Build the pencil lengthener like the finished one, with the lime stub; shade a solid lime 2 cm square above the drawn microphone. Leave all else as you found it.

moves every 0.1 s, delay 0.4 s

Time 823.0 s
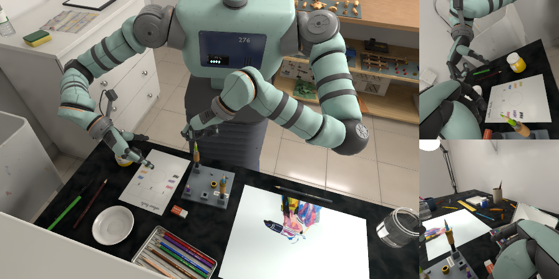C550 R459636353574564520526500403061t513489603i513589604m505536562e394627433 L493636364498600505596501527024t513486590i513435591m505464562e585620350

hold
hold
hold
L502498501
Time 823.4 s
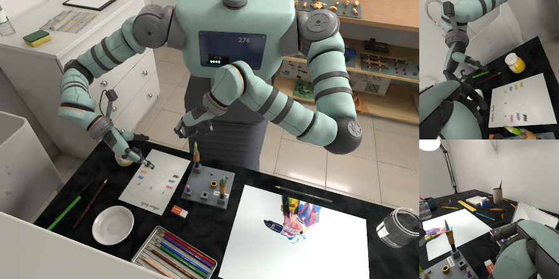C550 R460636353574564520526500403061t513489603i513589604m505536562e394628433 L490635365500600500597500524025t513487591i513435591m505464563e579617348

R502499501
hold
hold
hold
Lt501495500i501505500
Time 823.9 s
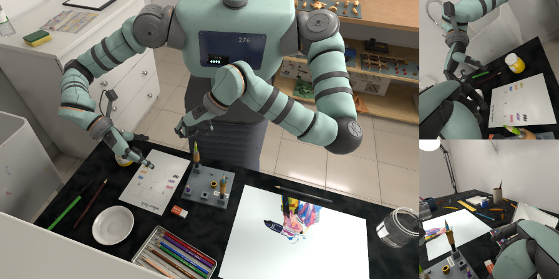C550 R460636353574564520526500403061t513489603i513589604m505536562e394628433 L490634365500600500597500524026t513487591i513435591m505464563e579617348

Lt501489500i501511500
Li501511500
Lt501492500i500505500
Lt501497500
Lt500502499i501504498m500500499
Lt499505500i500502500m500499500
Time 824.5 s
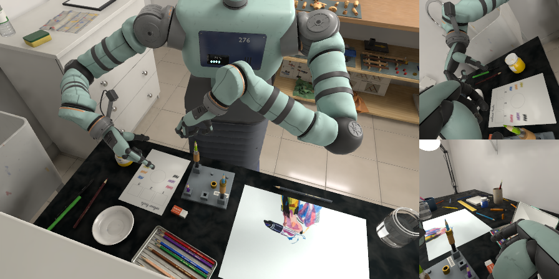C550 R460636353574564520526500403061t513489603i513589604m505536562e394628433 L490634365500600500597500524019t513483591i514439591m505464563e579617348

Lt500499500
Li500500501
Lt501496500
Lt501496498i501506498m500500499
